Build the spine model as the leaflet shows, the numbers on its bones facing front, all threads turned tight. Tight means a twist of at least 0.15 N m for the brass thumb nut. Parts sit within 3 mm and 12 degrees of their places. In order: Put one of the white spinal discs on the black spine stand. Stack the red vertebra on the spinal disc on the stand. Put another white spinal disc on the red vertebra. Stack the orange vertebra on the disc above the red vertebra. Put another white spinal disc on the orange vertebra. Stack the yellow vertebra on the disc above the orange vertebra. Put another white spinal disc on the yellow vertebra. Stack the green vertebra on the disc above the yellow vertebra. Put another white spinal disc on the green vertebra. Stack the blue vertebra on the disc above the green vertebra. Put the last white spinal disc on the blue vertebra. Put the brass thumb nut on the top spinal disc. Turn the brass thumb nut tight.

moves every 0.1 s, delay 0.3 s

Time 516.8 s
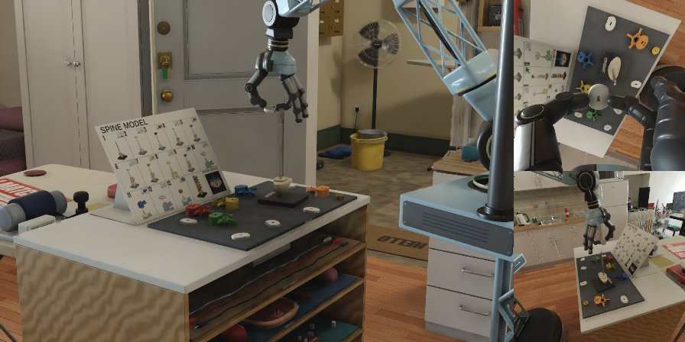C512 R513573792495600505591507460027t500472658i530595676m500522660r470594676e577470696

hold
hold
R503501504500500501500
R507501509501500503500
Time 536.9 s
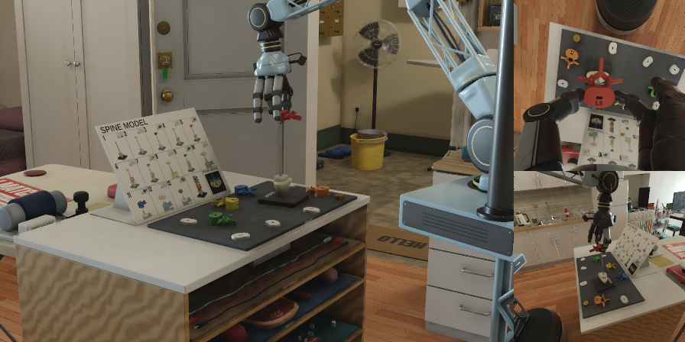C512 R519575797516598490457498410045t500464675i530594676m500533678r470594676e597476736

R500503500
R500502500
R501502500
R501502500
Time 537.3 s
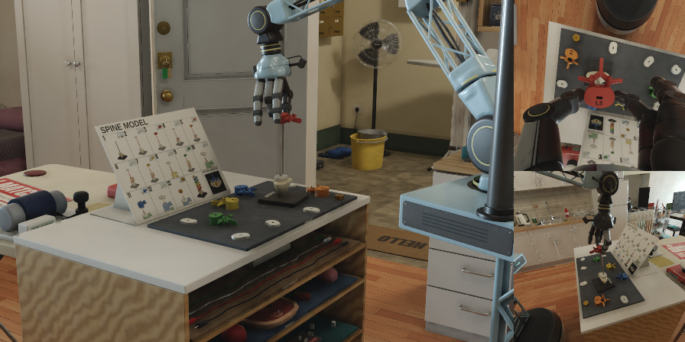C512 R519577797516598490457498410045t500464675i530594676m500533678r470594676e596477736

R500502500
R500503499
R500503499
R500503500
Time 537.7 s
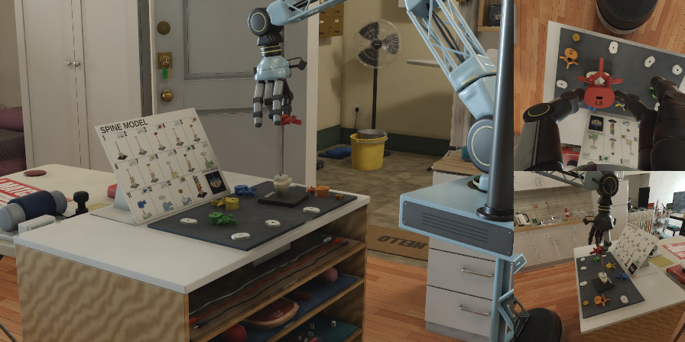C512 R519578797516598490457498410045t500464675i530594676m500533678r470594676e596477736

hold
hold
hold
R500504500500500499500t500515496m500475492
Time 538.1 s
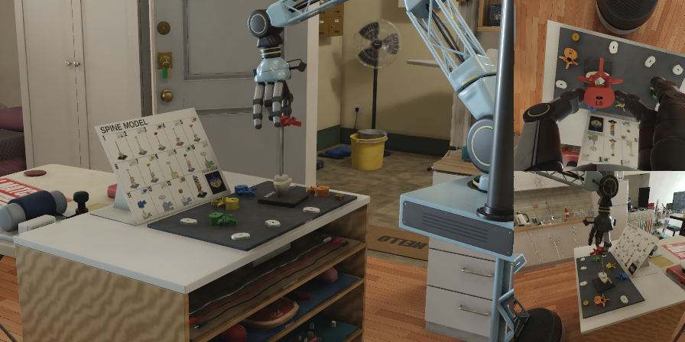C512 R519580797516598490457498410045t500464675i530594676m500533678r470594676e596477736

R500510500t500512497m500480494
R500516500501500502500t500510498m500483495
R501520500503500507500t500509498m500485496
R502520499506499513500t500508499m500486497
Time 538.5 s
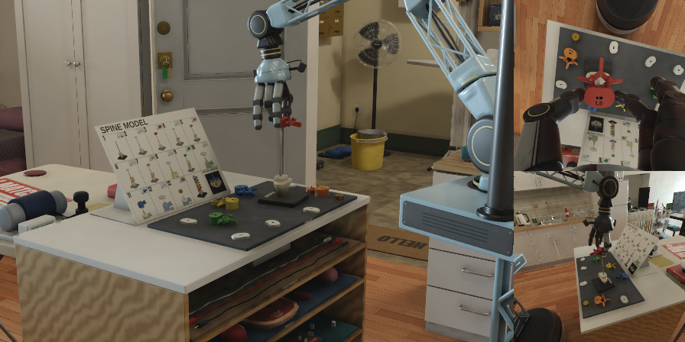C512 R519581797517598490457498410045t500464675i530594676m500533678r470594676e595478737

R503520499509499519500t500507499m500488497
R504519498510500522500m500489497
R504518498510500522500
R504518499510500522500t500507499
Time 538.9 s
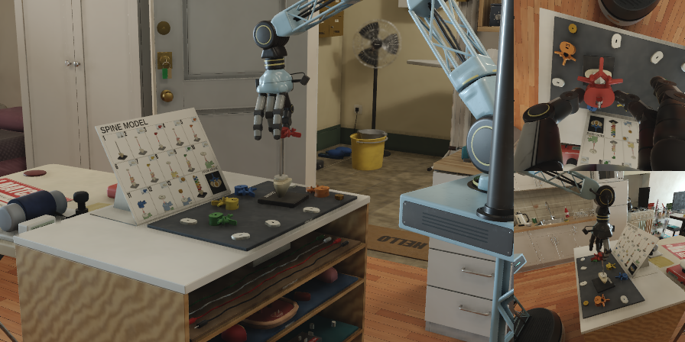C512 R519590797503600496458498409046t500464676i530594676m500533678r470594676e603473734

R504520499510500522500m500490498
R504521499510500519500
R503523499507500514500
R501524499504500508500t500506499
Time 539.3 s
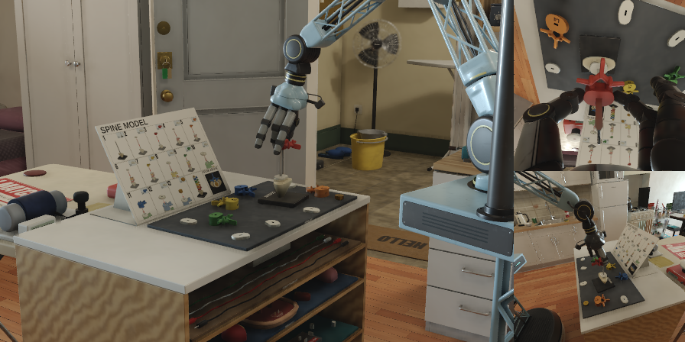C512 R520600796468594513458498409047t500463676i530594676m500533678r470594676e616466731

R501526500
R500526500
R500522501500500501500
R500516501
